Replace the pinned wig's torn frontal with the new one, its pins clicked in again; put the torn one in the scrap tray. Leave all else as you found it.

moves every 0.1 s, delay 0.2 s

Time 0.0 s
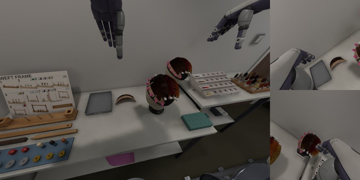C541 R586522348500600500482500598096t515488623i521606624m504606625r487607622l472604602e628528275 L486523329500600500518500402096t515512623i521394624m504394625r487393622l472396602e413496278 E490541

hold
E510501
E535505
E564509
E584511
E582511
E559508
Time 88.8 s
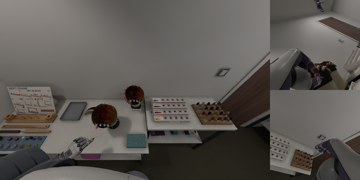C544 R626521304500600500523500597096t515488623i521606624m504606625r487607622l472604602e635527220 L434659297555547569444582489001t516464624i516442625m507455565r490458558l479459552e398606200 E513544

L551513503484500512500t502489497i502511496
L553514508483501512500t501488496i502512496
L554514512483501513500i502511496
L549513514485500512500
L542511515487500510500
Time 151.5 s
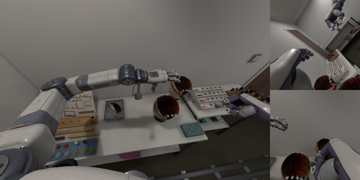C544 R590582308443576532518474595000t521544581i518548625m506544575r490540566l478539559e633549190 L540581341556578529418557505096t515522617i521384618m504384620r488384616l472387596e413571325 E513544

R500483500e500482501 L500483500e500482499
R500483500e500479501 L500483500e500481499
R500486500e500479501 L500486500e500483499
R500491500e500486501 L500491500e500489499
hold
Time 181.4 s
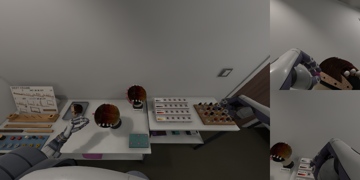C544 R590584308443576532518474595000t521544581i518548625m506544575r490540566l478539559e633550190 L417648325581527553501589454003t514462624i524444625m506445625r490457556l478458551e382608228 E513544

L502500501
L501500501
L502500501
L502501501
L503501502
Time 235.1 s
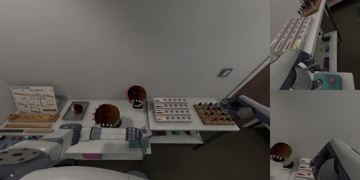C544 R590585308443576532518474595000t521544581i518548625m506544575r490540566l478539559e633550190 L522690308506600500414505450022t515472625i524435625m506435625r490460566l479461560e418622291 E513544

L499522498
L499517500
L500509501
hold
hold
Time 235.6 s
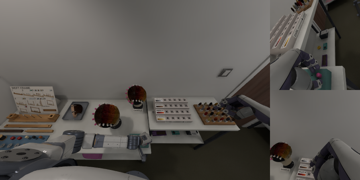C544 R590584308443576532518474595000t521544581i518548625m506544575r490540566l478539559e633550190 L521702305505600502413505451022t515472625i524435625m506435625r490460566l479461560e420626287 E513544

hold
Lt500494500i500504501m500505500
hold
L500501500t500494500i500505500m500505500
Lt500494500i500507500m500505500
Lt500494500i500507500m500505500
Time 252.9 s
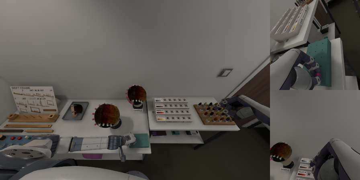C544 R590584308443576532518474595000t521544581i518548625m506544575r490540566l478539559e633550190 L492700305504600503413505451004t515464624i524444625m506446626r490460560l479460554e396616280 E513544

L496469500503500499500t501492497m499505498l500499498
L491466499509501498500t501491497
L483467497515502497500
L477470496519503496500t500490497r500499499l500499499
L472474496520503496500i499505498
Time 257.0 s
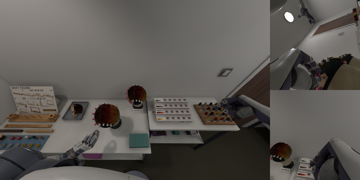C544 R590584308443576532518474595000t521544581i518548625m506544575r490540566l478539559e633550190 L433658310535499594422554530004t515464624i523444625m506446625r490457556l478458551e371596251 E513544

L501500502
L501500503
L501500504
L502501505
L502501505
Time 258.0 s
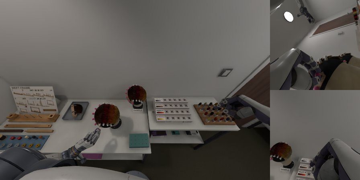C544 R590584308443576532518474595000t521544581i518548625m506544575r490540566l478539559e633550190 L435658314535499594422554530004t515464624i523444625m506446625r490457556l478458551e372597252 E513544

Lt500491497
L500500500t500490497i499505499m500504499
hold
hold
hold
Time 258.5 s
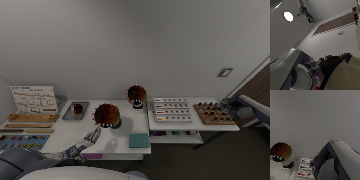C544 R590584308443576532518474595000t521544581i518548625m506544575r490540566l478539559e633550190 L435658314535499594422554530003t515463624i523444626m506446625r490457556l478458551e372597252 E513544

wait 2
L500499501t500495498i500502499m500502499
L500499500t500501500i500501500m500501500
L500499499t500502500i500498500m500498500
L499499496t500504500i500496500m500496500
L498500493t500505500i500493500m500491500r500501502l500501501
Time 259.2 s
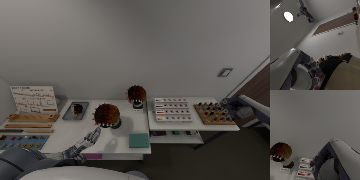C544 R590584308443576532518474595000t521544581i518548625m506544575r490540566l478539559e633550190 L435658314535499594422554530006t515465624i524444626m506445626r490457556l478458551e372597252 E513544

L497500490t500505500i500494500m500492500r500500504l501503503
L497500490t500501500m500496500r500501504l500501504
L497500492i500499500r501503504l501501503
Lm501500500r500502504
Lr500501505l500500503
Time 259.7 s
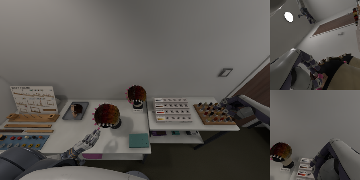C544 R590584308443576532518474595000t521544581i518548625m506544575r490540566l478539559e633550190 L434658310535499594422554530018t515469624i524437626m506437626r490459561l478460555e371596251 E513544

L500500500l500500503
hold
Lr500500501l501500502
Lt500496501i500506500m500506500
L501499500499501500500
Lt500495500i500506500m500506500
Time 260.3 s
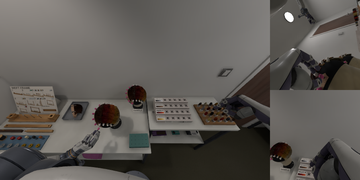C544 R590584308443576532518474595000t521544581i518548625m506544575r490540566l478539559e633550190 L433658310535499594422554530015t515468624i524438626m507438626r490460566l479461559e371596251 E513544

Lt500494500i500506500m500506500
L501500502t500494500i500506500m500506500
L502500507t500495500i500506500m500505500
L503500510t500496499i500504499m500503499
L503501511t501490496i499506497m499506497r500500499l500500499
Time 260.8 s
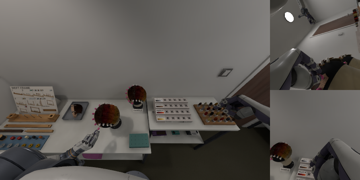C544 R590584308443576532518474595000t521544581i518548625m506544575r490540566l478539559e633550190 L434657311536499593422555531000t515460625i524448626m507448626r490460566l479461559e371595252 E513544

L504501510t501488496i498507498m499506497r500500497l500500497
L504500511t500492498i499503499m499505498
L504500511t501492497i499504498r500500497
L504500511t501493497i499503498r500499498
L503500510i499501499
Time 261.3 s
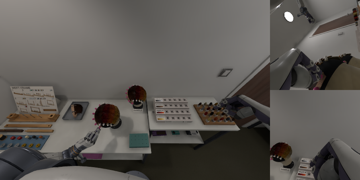C544 R591584308443576532518474595000t521544581i518548625m506544575r490540566l478539559e634550190 L435658315536499593422555531000t515458624i523452625m506450625r490460563l479460556e372597253 E513544

L503500509t501490497i499502499m500505498
Lt502486496i499504498m500506497r500499499l500499499
Lt502485495r500499498l500499498
Lt502489496i499503498m500505497
Lt501492497i500499500m500504498
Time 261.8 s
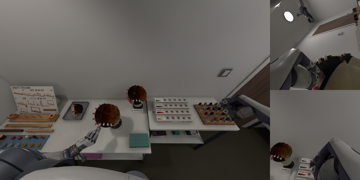C544 R591584308443576532518473595000t521544581i518548625m506544575r490540566l478539559e634550191 L436658316536499593422555531000t514457624i524452625m506450625r490458560l478460555e372597254 E513544

L502500504t501501500i501492502m500496500r500501501l501500501
L501500499t500517501i502478503m500481501r500500502l501501503
L499500494t500528501i502469502m501475501r500500502l500501504
L497500489t501529500i500475500m500478500r500500502l500501504
L494499480t500517499i499485497m500486499r500500502
L493496475t500506499i499494497r500500502
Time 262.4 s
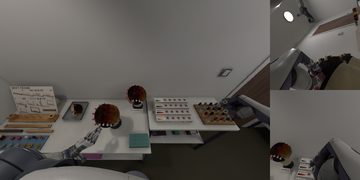C544 R590584308443576532518474595000t521544581i518548625m506544575r490540566l478539559e633550189 L435658313536500593422555530032t515477625i525429629m507429626r490458562l479461557e371596252 E513544

L498488473t500501500r500500502
L504480475
L511476479r500501501
L513476483r500501501
L511480484
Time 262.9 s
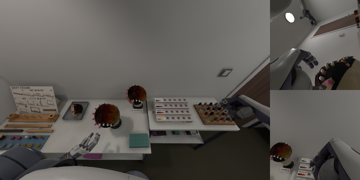C544 R591584308443576532518474595000t521544581i518548625m506544575r490540566l478539559e634550190 L434652302536500593422555530052t515487624i524420625m506420625r490459565l479461559e367588251 E513544

L507486484
L503493489
hold
hold
hold
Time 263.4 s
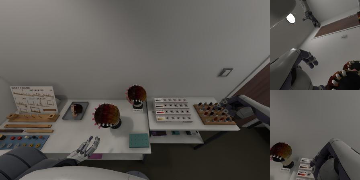C544 R590584308443576532518474595000t521544581i518548625m506544575r490540566l478539559e633550190 L438645295536500593422555530052t515487624i524420625m506420625r490460566l479461559e365584252 E513544

hold
hold
hold
hold
hold
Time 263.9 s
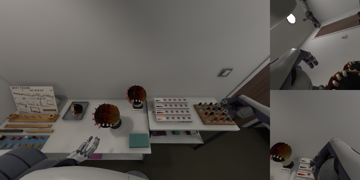C544 R590584308443576532518474595000t521544581i518548625m506544575r490540566l478539559e633550190 L438645295536499593422555530052t515487624i524420625m506420625r490460566l479461559e365584251 E513544

hold
hold
hold
hold
hold
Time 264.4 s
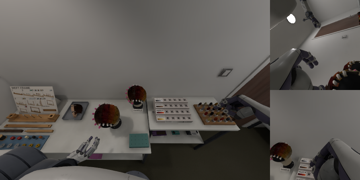C544 R590584308443576532518474595000t521544581i518548625m506544575r490540566l478539559e633550190 L438645295536499593422555530052t515487624i524420625m506420625r490460566l479461559e365584251 E513544

done
